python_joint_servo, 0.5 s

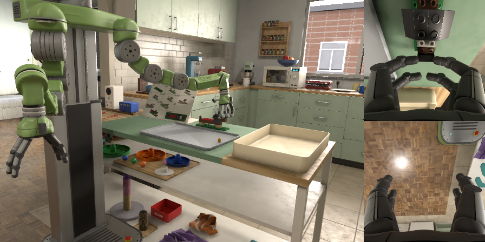R joints 36 -36 84 70 108 162 -18, 353 -394 97, 0 0 -100, 0 100 0, 126, tips 18 -74 147, 18 74 147, -18 74 147, -18 -74 147. L joints 65 50 13 36 152 115 -10, 381 749 76, 20 1 -98, -3 100 1, 25, tips 18 23 131, 18 -19 131, -18 -13 129, -18 12 128. Torso joints 675. Base. Camera 1162 -743 407, -59 78 -21, 79 61 3
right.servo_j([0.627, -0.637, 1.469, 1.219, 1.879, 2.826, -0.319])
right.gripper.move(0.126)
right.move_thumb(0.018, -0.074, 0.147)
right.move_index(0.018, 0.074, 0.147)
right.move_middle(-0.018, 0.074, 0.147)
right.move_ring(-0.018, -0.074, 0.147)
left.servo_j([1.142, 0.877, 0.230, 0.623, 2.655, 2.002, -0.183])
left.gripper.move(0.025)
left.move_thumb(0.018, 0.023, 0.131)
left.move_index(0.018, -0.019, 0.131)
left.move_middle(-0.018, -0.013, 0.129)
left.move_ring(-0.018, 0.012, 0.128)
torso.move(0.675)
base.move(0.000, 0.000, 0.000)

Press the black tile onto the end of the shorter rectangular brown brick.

right.servo_j([0.626, -0.638, 1.471, 1.219, 1.878, 2.827, -0.318])
left.servo_j([1.143, 0.881, 0.218, 0.617, 2.666, 1.987, -0.177])
left.gripper.move(0.027)
left.move_thumb(0.018, 0.024, 0.131)
left.move_index(0.018, -0.020, 0.131)
left.move_middle(-0.018, -0.014, 0.129)
left.move_ring(-0.018, 0.013, 0.128)
